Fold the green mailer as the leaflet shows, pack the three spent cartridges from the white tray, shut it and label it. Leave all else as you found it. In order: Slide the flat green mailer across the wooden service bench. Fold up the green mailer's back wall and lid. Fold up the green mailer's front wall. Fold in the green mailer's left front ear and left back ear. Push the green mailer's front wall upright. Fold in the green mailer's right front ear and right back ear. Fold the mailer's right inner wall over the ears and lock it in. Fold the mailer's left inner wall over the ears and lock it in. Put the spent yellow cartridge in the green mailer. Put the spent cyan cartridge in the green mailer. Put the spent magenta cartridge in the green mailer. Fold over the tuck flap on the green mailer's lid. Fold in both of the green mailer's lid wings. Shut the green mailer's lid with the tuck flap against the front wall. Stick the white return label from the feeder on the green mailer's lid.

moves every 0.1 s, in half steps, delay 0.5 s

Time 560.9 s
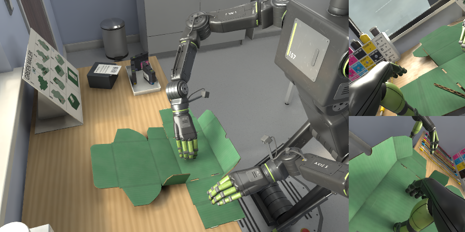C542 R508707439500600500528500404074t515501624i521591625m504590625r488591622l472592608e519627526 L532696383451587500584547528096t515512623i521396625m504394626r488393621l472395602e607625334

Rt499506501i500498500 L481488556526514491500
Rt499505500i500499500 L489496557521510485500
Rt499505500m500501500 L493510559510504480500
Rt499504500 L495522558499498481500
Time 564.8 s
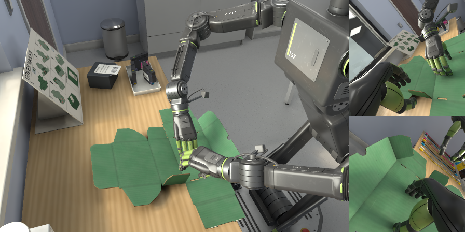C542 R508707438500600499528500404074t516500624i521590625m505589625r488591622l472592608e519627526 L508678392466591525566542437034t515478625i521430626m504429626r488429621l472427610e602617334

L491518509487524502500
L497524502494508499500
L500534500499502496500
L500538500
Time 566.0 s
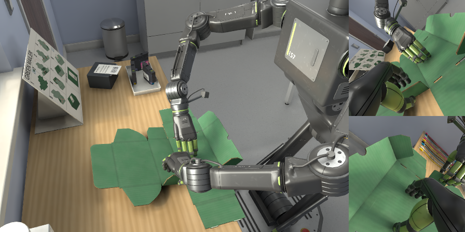C542 R508707438500600500528500404074t516500624i521590625m505589625r488591622l472592608e519627526 L497695397478596515522520404030t515476624i521431626m504431625r488430621l472428609e577627350

Lt500495500i500506500m500505500r500505500l500505500
hold
Lt500495500i500506500m500505500r500505500l500505500
Lt500496500i500506500m500505500r500505500l500506500
Lt500496500i500506500m500505500r500505500l500506500
Lt500496500i500507500m500505500r500505500l500506500
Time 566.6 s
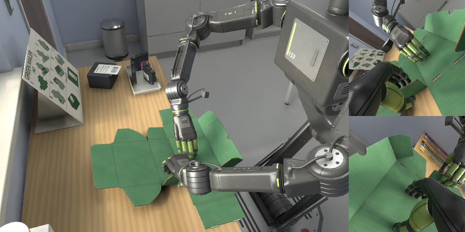C542 R508707438500600500528500404074t516500624i521590625m505589625r488591622l472592608e519627526 L497695397477596515522520404030t515476624i521431626m504431625r488430621l472428609e577627350

Lt500496500i500507500m500505500r500505500l501506500
Lt500496500i500507500m500505500r500505500l501506500
Lt500495500m500506500r500505500l500506500
Lt500495500m500506500r500505500
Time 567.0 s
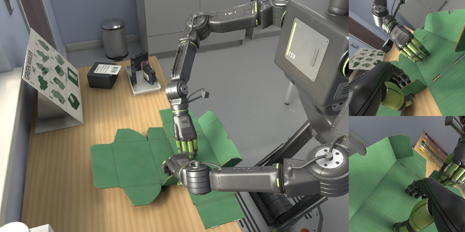C542 R508707438500600500528500404074t516500624i521590625m505589625r488591622l472592608e519627526 L497695397477596515522520404017t515470624i521438626m504437625r488436622l472435609e577627350

Lt500499500i500504499m500501500r500507500l500504500
Lt500492497i499508497m500501498r500507500l500505500
Lt501485494i499511496m500502498
Lt502479491i499512495m500504497r500503498
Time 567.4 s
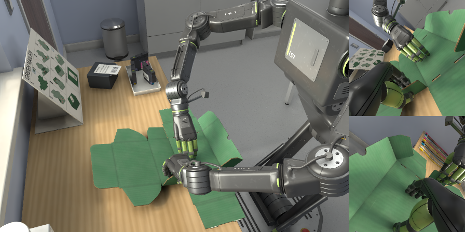C542 R508707438500600500528500404074t516500624i521590625m505589625r488591622l472592608e519627526 L497695397477596515522520404005t515465624i521446626m504444626r488443622l473443610e577627350

L500498503502500499500r501504498
Li498512495
Lt502480492m501503499
hold
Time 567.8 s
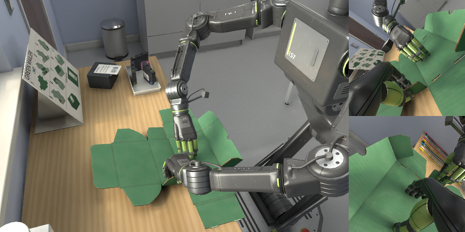C542 R508707438500600500528500404074t516500624i521590625m505589625r488591622l472592608e519627526 L497695397477596515522520404000t515464625i521450626m504448625r487450622l472450610e577627350

L508496501495500504500
L523490508488502514500
L535488514485502521500
L541492515484502522500
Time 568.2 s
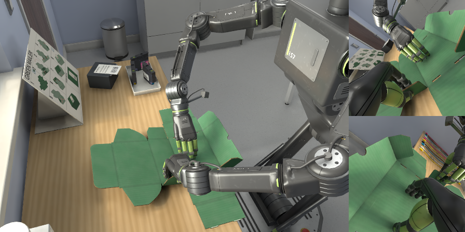C542 R508707438500600500528500404074t516500624i521590625m505589625r488591622l472592608e519627526 L497695397478596516521521405000t516463624i523450626m504449624r487450622l472451610e577628350

L542498514485502523500
L542502514486502522500
Rt499504500 L539506514485500521500e524480482
L533510511487498519500e512476489
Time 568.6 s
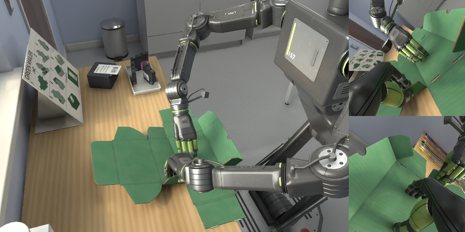C542 R508707438500600500528500404074t517500624i521590625m505589625r488591622l472592608e519627526 L498694397473596512520517404000t515463624i522450626m505449624r488450622l472451610e580626347

L527512510490496517500e493460497
L529512513494498512500e496474498
L527512513496500508500t505480492r501505498e511508495
L521512509496498508500e530542491
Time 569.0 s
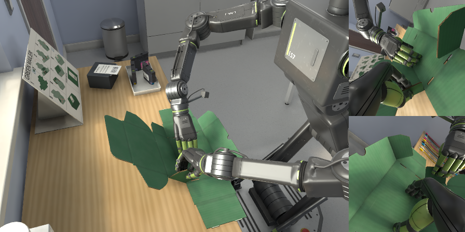C542 R508707438500600500528500404074t516500624i521590625m505590625r488591622l472592608e519627526 L505693400456590501516509402000t515463624i522450626m505449624r488450622l472451610e587621341

Rt499503501 L519512506496498508500
L519514506495496511500
L520520508493496515500
Rt499503500 L518518504492496513500t505479492l501501499e551572503
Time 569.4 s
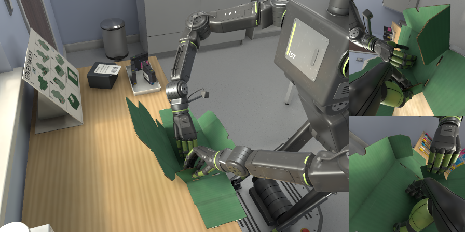C542 R508707439500600499528499404075t516501624i521591625m505590625r488591622l472592608e519627526 L510695402443582494516504401000t514463624i522450626m505449624r488450622l472451610e588614340

Rt499504500 L512512499496496505500
Rt499505500i500499500
Rt499504500
Ri500499500
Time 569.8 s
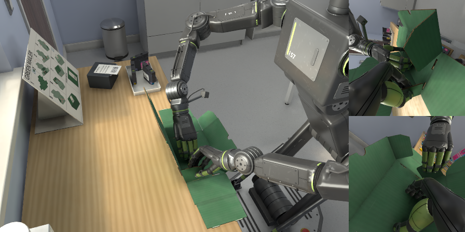C542 R508707438500600499528500404075t516500624i521591625m505590625r488591622l472592608e519627526 L513696403436576490517502402000t514463624i522450626m505449624r488450622l472451610e595626338

L504506499t507479492m500502500
Rt499503501 L508510501498498501500
L515516504499496508500
L518520502498494511500e549558514
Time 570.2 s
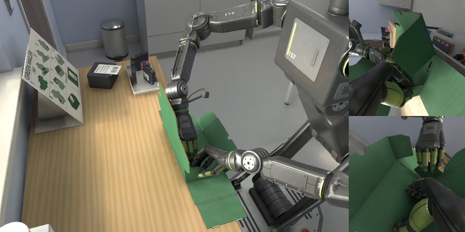C542 R508707439500600499528499404075t516500624i521591625m505590625r488591622l472592608e519627526 L515698404431571487519500402000t514463624i522450625m505449624r488450622l472451609e602635338

L517518500497494510500e546554516
L514518499496494505500e534538513
Ri500501500 L513516501498496501500e521526509
L509512499501498494500e508508501
L503504498506500484500e488486494
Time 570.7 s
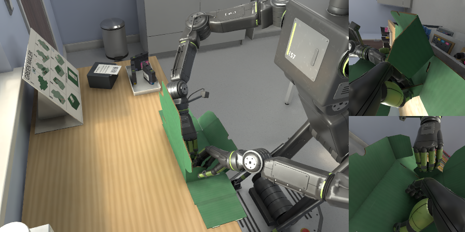C542 R508707438500600499528500404074t516500624i521590625m505590625r488591622l472592608e519627526 L515699404429568485519499402000t515463624i522450625m505449624r488450622l472451609e605639339

L496494495510502476500t508478492i498511496r501505497l503501499
L489486491512502472500
L483482487511502470500
L479482485511504470500t508478491i498509496m500502498r500504498l499500500
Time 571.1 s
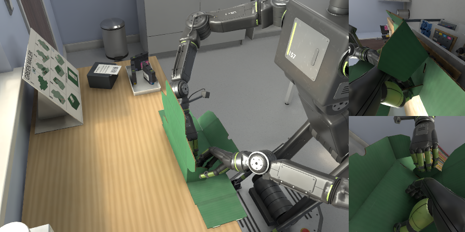C542 R508707438499600499528500404074t515500624i521590625m505590625r488591622l473592608e519627526 L516700404424562482522498402000t514463624i522451625m505449625r488450622l471451609e611647342

L481484487511504477500
L488490494
L496496498i500508497r501506497l502501500
hold
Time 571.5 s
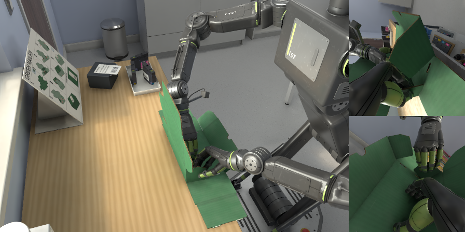C542 R508707438499600500528500404075t516501624i521591625m505590625r488591622l473592608e519627526 L515698404433573487520501402000t515463625i521451625m505449625r488450622l473450609e605639339

hold
Rt499504500i500499500
L500498500t504489497i500504499m500501500r501503499l500501500
Lt499500500i499500500m500501500r500501500l499500500
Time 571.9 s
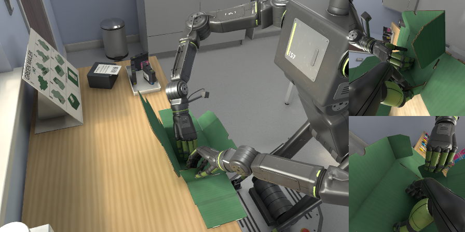C542 R508707438500600500528500404075t516500624i521591625m506590625r488591622l473592608e519627526 L512695402444583493517504402000t515463624i520451625m505449624r487449622l471450609e597629338

L502498499t500502500i500498501m500498500r500498500l500498500
Lt500504500i500496501m500495500r500495500l500496500
L501498502t501509499i500484500m500489500r499485499l501485500
Rt499503500 Lt501521499i500477500m500478501r500477500l501473500
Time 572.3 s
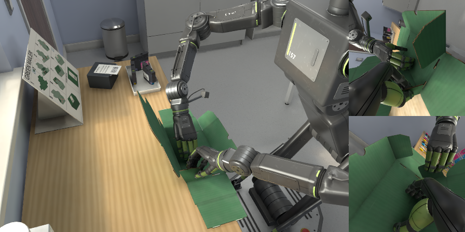C542 R508707438500600500528500404075t516500624i521591625m506590625r488591622l473592608e519627526 L512695402444583493517504402000t515463624i521451625m505449624r487449622l473450609e597629338

Lt501529499i500466499m500474501r500468499l501475501
Rt499503501 Lt500534500i500464500m500464501r501472501l499468496
Lt500526499i500468498m500471501r501471499l499475494
Lt500516498m500477499r501481499l501484494
